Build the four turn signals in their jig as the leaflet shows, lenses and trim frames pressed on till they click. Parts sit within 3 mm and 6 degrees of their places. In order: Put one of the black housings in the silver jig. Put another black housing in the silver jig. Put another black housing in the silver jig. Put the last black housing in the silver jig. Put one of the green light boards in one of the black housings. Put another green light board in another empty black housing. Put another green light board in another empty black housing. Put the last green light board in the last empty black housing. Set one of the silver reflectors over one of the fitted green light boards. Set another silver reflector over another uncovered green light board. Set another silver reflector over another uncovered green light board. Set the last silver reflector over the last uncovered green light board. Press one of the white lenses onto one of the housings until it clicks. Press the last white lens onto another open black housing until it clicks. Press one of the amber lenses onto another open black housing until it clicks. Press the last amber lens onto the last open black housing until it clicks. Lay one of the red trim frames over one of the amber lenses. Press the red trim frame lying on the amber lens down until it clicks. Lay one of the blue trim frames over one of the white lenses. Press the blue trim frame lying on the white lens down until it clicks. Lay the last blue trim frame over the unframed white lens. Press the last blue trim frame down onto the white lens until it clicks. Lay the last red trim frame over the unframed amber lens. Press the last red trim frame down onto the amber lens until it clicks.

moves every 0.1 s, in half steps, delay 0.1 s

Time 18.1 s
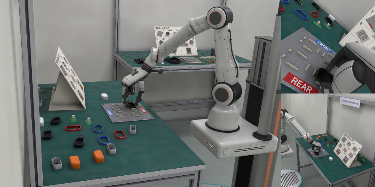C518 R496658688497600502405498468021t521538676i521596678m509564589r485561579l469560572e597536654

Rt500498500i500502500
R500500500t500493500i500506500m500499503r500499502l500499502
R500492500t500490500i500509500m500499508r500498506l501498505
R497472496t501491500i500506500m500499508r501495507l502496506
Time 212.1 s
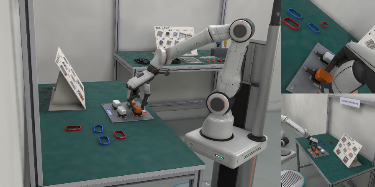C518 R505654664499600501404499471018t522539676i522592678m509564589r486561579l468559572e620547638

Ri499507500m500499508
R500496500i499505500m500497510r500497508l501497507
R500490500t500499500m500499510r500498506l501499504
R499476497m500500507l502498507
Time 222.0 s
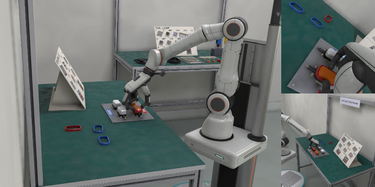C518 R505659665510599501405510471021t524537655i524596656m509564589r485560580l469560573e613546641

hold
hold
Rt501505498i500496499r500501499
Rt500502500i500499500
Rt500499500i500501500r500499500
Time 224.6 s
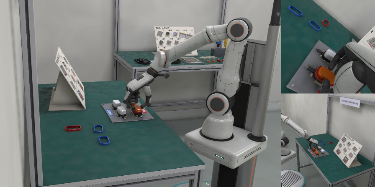C518 R505657665500600500404500471016t524540655i524594657m509561606r486557594l470555585e617546639

Rt500503500i500501500
Rt500499500i500499500
Rt500500499i501496499m500500499r500500499l500500499
R500502500t500501498i501495498m500500496r500501496l501501497
R500512500t500502499m500499495r500500496l501501496
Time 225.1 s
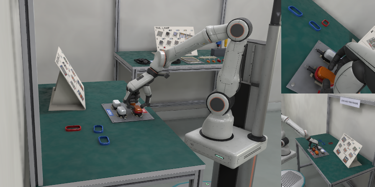C518 R505657665500600500404500471015t524541654i525593656m509562605r486557593l470555584e617546639

R500522500i500495499m500500495r500500496l501501496
R503532499t500503500i500496500m500500496r500501496l500500497
R503540499m500501496l500501497
R504540500m500501497r499501497
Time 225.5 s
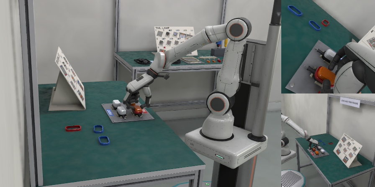C518 R504659665499600500404499471017t524539652i525592655m509561598r486558587l470557579e616546640

hold
hold
R504520500
R504506500
R504500500
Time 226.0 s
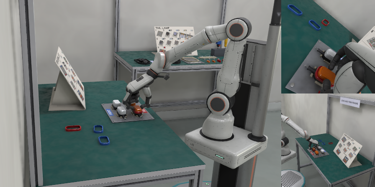C518 R504659665499600501404499471017t524539652i524593655m509562596r486558585l470557578e616546640

R503498499
R502498501m500500499r500501499
Ri501494498l500500499
hold
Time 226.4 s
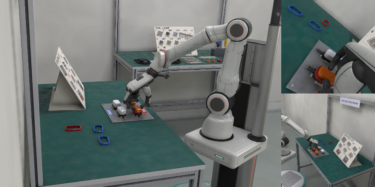C518 R504658665500600500404500471016t524541654i524593657m509562596r486558585l470558577e617546639

hold
Rl501500500
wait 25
R502498501t500502499i501496498
Rt500501500i500499500
R500496500t500499500i500501500
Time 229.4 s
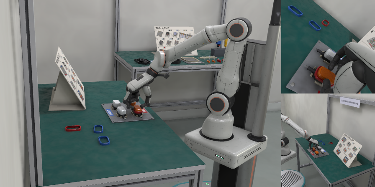C518 R504658665500600500404500471016t524541654i524593657m509562595r486559584l469558577e617546639

R501494498t500498500i500502500
R500494500t500497500i500503500
R499490497t499494500i499506500m500500503r500500503l500499502
R496478491t499493500i499507499m500499507l501498504
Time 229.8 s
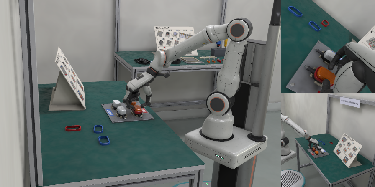C518 R505657665500600500404500471019t524538654i524596657m509562595r486559585l469558577e617546639

R490468476i499504499m500499508l501498504
R477474443501500498500r500500503l501499504
R465490414m499501503
R460498400501502498500r500500503l500500503
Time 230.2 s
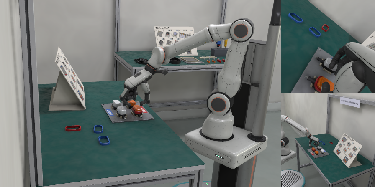C518 R501651656501600501404501471028t523532654i523601656m509561604r486559589l470555582e620547639

R457498396501502498500r500500503
R457498396m500500501
R458500394498500499500r500499502
R457500392498502499500
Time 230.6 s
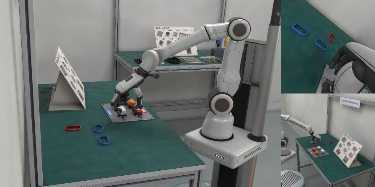C518 R492651634503600502404504472028t523532654i523601656m508562605r486558592l469555584e616546643

R458500394498502499500r500499501
R457500396
R457500396498500499500
R458500394498502499500
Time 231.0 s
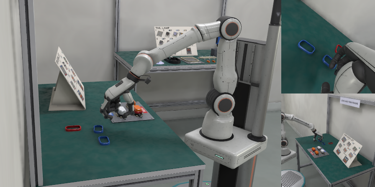C518 R483651611505600502404506473028t523532654i523601656m508562605r486557594l469555584e605546644

R458502394498502499500
R460510400
R462520408500500500500
R474532435
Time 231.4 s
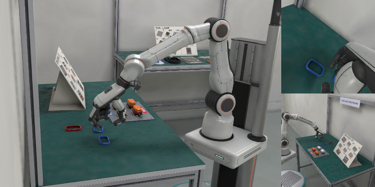C518 R474653588507600503404508474028t523532654i523601656m508562605r486557594l469555584e591547638

R488538468
R497526489
R500510500
hold
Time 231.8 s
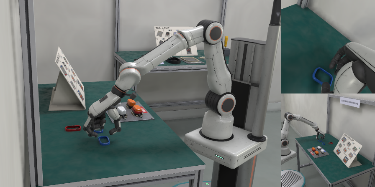C518 R472659581508600503404508474028t523532654i523601656m508562606r486557594l469555584e583550633

hold
hold
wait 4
R503508502
R504518500
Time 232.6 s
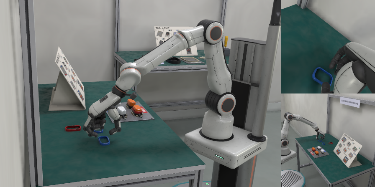C518 R472659582507600502404507474028t523532654i523601656m508562606r486557594l469555584e583550633

R504528500
R503528499
R502518501
hold
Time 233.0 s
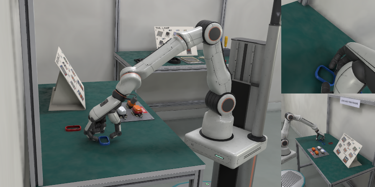C518 R472665582507600502404508474028t523532654i523601656m508562606r486557594l469555584e581550632

R502500501
Ri500501501
Rt501505501i500498501
Rt501507501i500496501
Rt501506500i501495500
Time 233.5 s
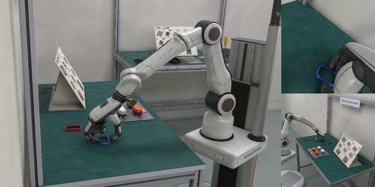C518 R472665581507600502404507474027t523533654i523600656m508562606r486557594l469555584e581550632

Rt501504500i501495500
Rt500498500i500499500
Rt500501499i500497499m500500498r500500499l501500499
Rt500503498i501495498m500499495r500500496l501501496
